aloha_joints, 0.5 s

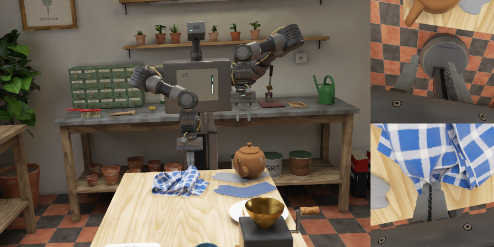R joints 100 1 -117 82 -65 13 -8, 548 -46 923, 0 0 -100, -2 -100 0, 2. L joints 126 30 -112 126 -70 23 0, 427 200 1094, 0 0 -100, -9 -100 0, 39. Torso joints 760. Camera 2132 -11 1501, -97 -3 -24, -2 100 -5
[2.193, 0.523, -1.947, 2.206, -1.214, 0.400, -0.002, 0.36, 1.741, 0.024, -2.043, 1.426, -1.132, 0.233, -0.134, 0.02, 0.760]

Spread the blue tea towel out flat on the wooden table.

[2.193, 0.523, -1.947, 2.207, -1.213, 0.399, -0.001, 0.36, 1.759, 0.035, -2.041, 1.431, -1.138, 0.250, -0.160, 0.00, 0.760]
